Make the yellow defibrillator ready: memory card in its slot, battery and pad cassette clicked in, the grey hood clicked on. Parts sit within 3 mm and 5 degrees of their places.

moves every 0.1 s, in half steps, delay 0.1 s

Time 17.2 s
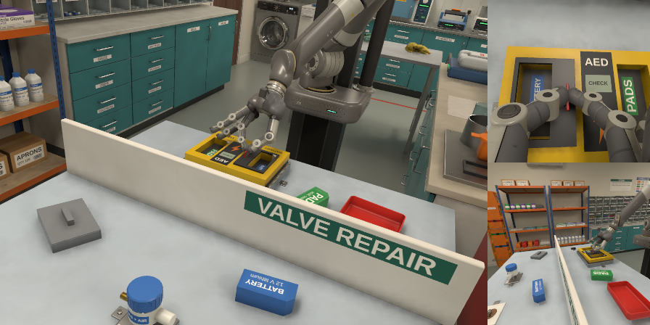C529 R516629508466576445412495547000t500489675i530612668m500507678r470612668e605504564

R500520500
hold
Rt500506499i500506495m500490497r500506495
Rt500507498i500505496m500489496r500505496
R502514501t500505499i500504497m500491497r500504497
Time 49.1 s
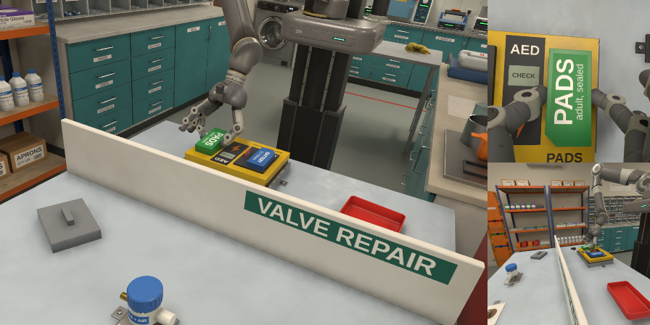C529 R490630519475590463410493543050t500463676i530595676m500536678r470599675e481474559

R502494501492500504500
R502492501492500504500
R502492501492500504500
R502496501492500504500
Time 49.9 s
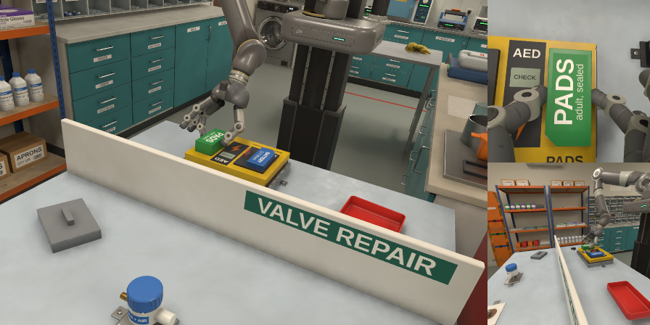C529 R491629520471584455411492544050t500463676i530595676m500536678r470599675e477480567

R500510500
R498508499
hold
hold
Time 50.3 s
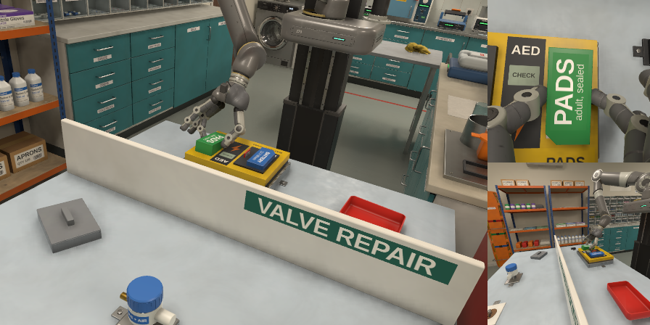C529 R491631520471584455411492544050t500463676i530595676m500536678r470599675e476482567

hold
R498498499503500500500
R500494500505500496500
R500492497508500496500
R501490498508500496500
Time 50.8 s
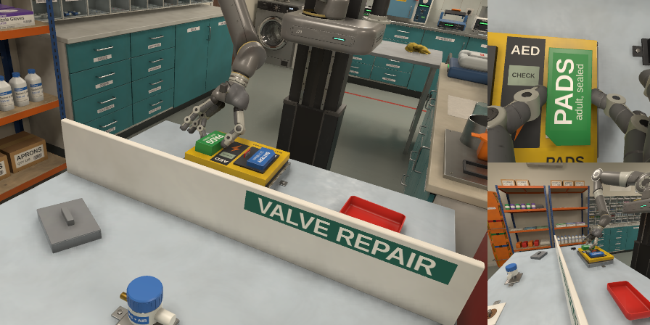C529 R491631520471585456411492544050t500463676i530595676m500536678r470599675e477480566

R500490500508500496500
R498492499508500496500
R498492499508500496500
R500492497508500496500
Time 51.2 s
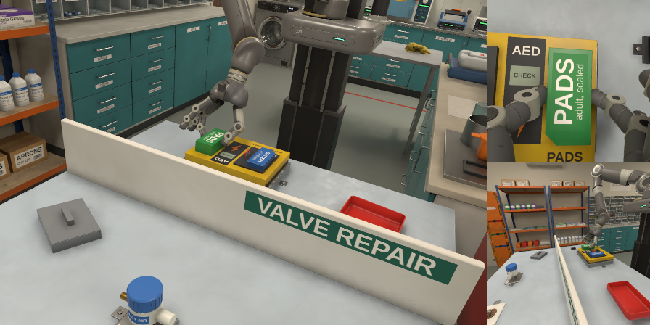C529 R490629520474588462411492544050t500463676i530595676m500536678r470599675e480475561

R500498497
R500506500
R502510501501500498500
R500508500
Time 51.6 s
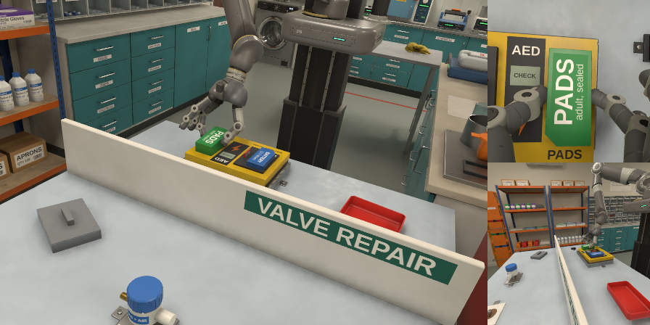C529 R490629519475590465410492544050t500463676i530595676m500536678r470599675e482472558

R500508500
R500508500
R502506501
hold
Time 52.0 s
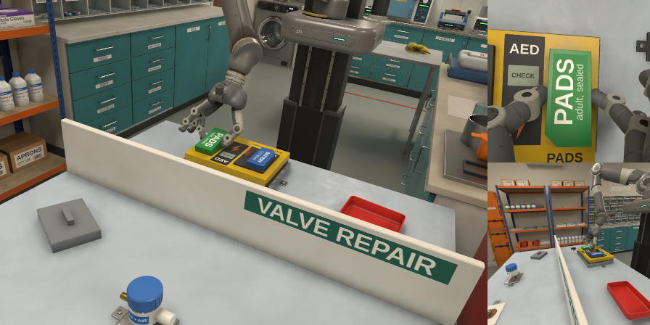C529 R490631519476590465410493544050t500463676i530595676m500536678r470599675e481474558

hold
R502500504496500502500
R502496504494500505500
R503494502492500507500
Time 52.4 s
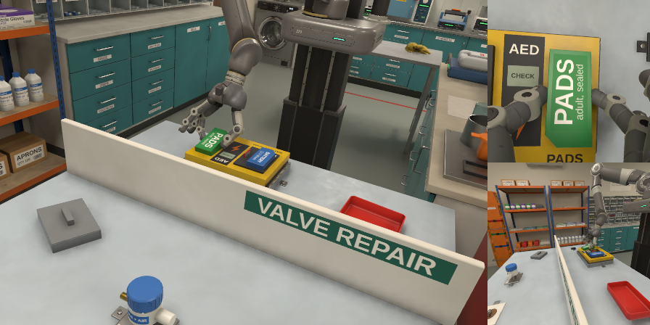C529 R490631519475590465410493544050t500463676i530595676m500536678r470599675e481475559

R502494501491500506500
R500494500491500506500
R500494500494500505500
R501496498495500504500
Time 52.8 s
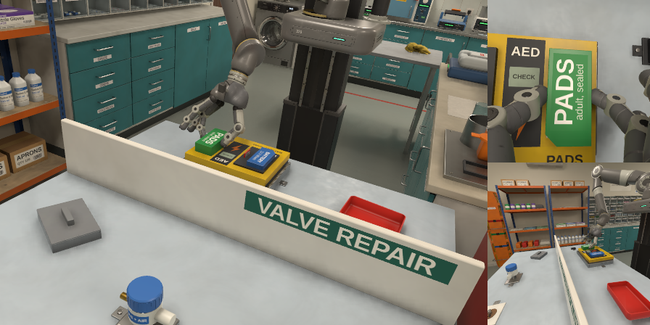C529 R490630519472587460411492544050t500463676i530595676m500536678r470599675e479477563

R501498498
hold
hold
hold
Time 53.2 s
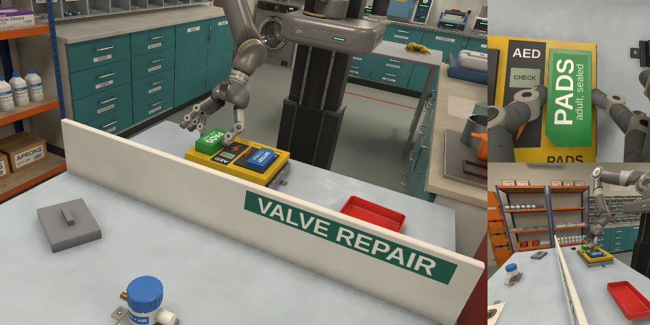C529 R491629519470585457411491544050t500463676i530595676m500536678r470599675e478478565

R500502500
R499504502
R499504502t500517496m500471491r500499500
R500506500
R500506500499500502500
